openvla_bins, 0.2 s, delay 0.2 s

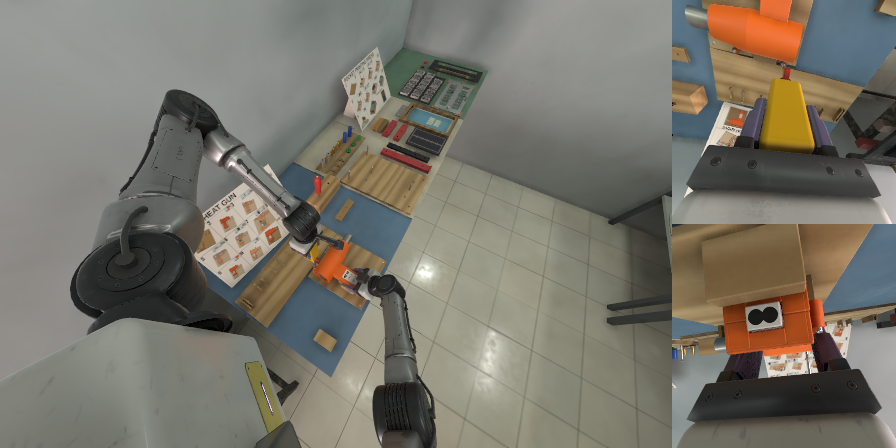R 69 213 852, -61 2 79, -52 74 -42, 61. L -85 76 722, 1 49 87, -50 76 -42, 42. Base. Head 59 61. Camera 1767, 0 -49 -87

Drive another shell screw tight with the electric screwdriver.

128 128 128 128 128 128 124 128 128 128 128 128 128 86 128 128 128 128 128
